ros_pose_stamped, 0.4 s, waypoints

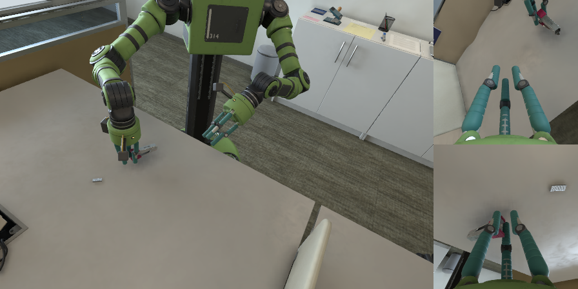R 519 -375 39, -1 2 -100, 50 -87 -2, 21. L 563 -142 147, 40 -77 -50, -91 -36 -18, 26. Camera 1090 -323 647, -68 26 -69, 24 96 13
right_pose: {position: {x: 0.5191, y: -0.3746, z: 0.0395}, orientation: {x: -0.966, y: -0.258, z: 0.005, w: 0.011}}
right_gripper: {position: 0.0213}
left_pose: {position: {x: 0.5632, y: -0.1419, z: 0.1474}, orientation: {x: 0.690, y: -0.521, z: 0.454, w: 0.215}}
left_gripper: {position: 0.0260}

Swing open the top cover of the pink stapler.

right_pose: {position: {x: 0.5325, y: -0.3026, z: 0.0256}, orientation: {x: -0.981, y: -0.195, z: 0.004, w: 0.010}}
right_gripper: {position: 0.0140}
left_pose: {position: {x: 0.5264, y: -0.2156, z: 0.0808}, orientation: {x: 0.617, y: -0.632, z: 0.438, w: 0.166}}
